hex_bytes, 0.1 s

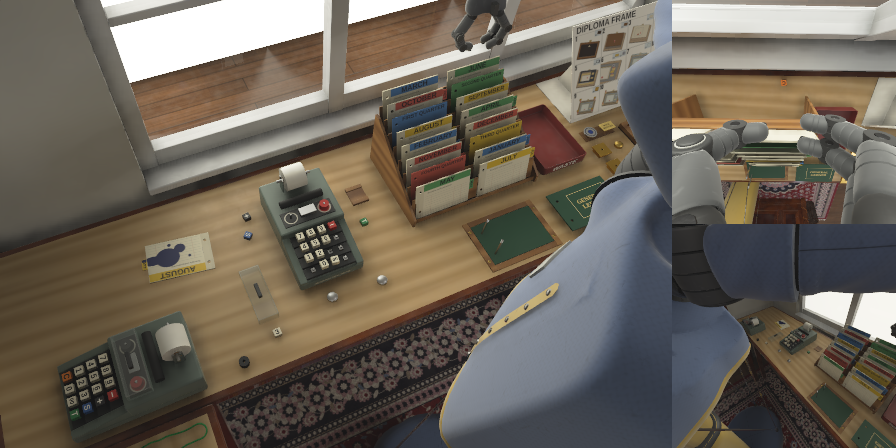R 431 1077 1293, 5 99 -12, 93 -1 37, 35, tips 0 -30 159, 15 28 161, -15 27 160. Base. Camera 1357, 3 84 54, 100 -3 0

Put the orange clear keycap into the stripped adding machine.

80B800865800800800C48800800800800800800800800800800800800
